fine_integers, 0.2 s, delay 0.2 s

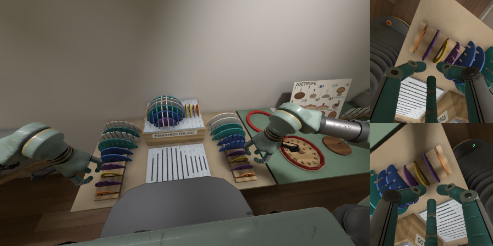R 317 -342 179, 1 0 -100, -50 87 0, 22, tips 0 -19 146, 16 10 146, -16 10 146. L 316 348 177, 1 0 -100, 50 87 0, 22, tips 0 19 146, 16 -10 146, -16 -10 146. Base. Camera 98 -4 684, 65 -8 -75, -11 -99 0
31703,-34201,17909,-8073,30307,-45,2192,0,-1880,14607,1634,979,14640,-1633,978,14639,31568,34782,17700,8137,30271,-38,2198,0,1908,14650,1636,-956,14638,-1638,-951,14639,0,0,0

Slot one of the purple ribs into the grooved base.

31900,-34600,17711,-8139,30357,-20,2206,0,-1881,14605,1602,984,14696,-1602,985,14695,31816,34416,17762,8143,30304,-5,2189,0,1898,14649,1680,-913,14615,-1679,-910,14616,40,-61,-2
